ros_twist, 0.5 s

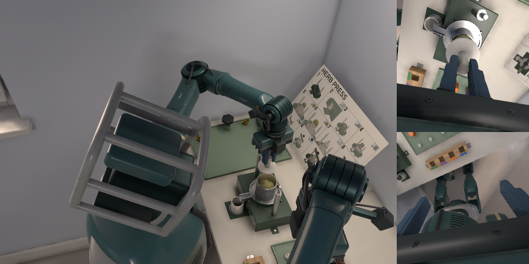R 327 -132 511, 0 0 -100, 0 -100 0, 110. L 372 307 232, 0 0 -100, 93 36 0, 17. Base. Camera 121 -436 1151, 3 69 -73, 100 -6 -1

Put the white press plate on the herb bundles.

right_twist: {linear: {x: 0.000, y: 0.000, z: 0.000}, angular: {x: 0.00, y: 0.00, z: 0.00}}
right_gripper: {position: 0.110}
left_twist: {linear: {x: 0.008, y: -0.017, z: -0.045}, angular: {x: -0.01, y: -0.01, z: -0.01}}
left_gripper: {position: 0.007}
cmd_vel: {linear: {x: 0.000, y: 0.000}, angular: {z: 0.000}}
